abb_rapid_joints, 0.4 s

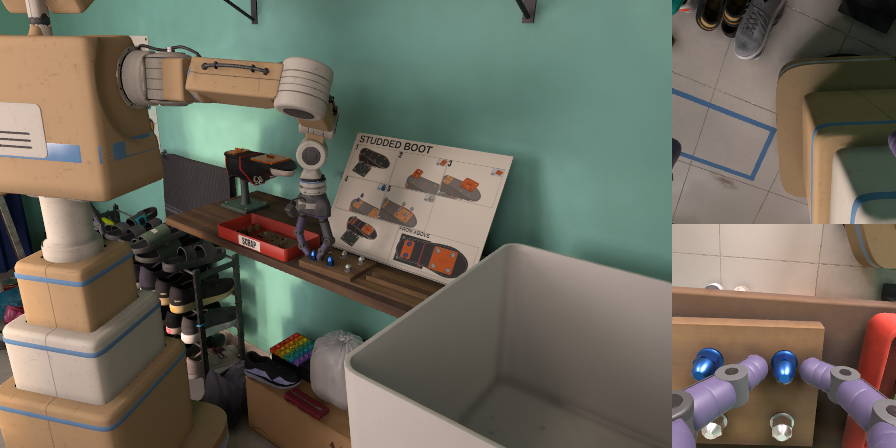R joints 87 106 -111 121 -67 -12 36, 151 -529 783, 0 0 -100, 41 91 0, 19, tips 0 -18 146, 0 18 146. L joints 3 16 -35 119 35 -114 93, 272 218 727, 0 0 -100, 0 -100 0, 126, tips 0 75 146, 0 -74 147. Torso joints 463. Base. Camera -911 -860 1269, 91 24 -35, 26 -97 0
T_ROB_R: MoveAbsJ [86.7,105.8,-110.8,120.8,-66.8,-11.8,36.2], vmax, fine, tool0;
T_ROB_R: g_MoveTo 19.4;
T_ROB_R: Set_thumb [0.0,-18.5,146.4];
T_ROB_R: Set_index [0.0,17.6,146.4];
T_ROB_L: MoveAbsJ [2.8,16.2,-35.2,119.0,35.3,-114.4,93.2], vmax, fine, tool0;
T_ROB_L: g_MoveTo 126.1;
T_ROB_L: Set_thumb [0.0,74.6,146.0];
T_ROB_L: Set_index [0.0,-74.1,146.5];
Set_torso [463.0];
Set_base [0.0,0.0,0.0];

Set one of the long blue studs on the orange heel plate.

T_ROB_R: MoveAbsJ [86.5,105.6,-111.1,120.5,-66.4,-11.7,36.0], vmax, fine, tool0;
T_ROB_R: g_MoveTo 9.4;
T_ROB_R: Set_thumb [0.0,-12.4,146.3];
T_ROB_R: Set_index [0.0,12.6,146.4];
Set_base [-0.1,0.1,0.0];
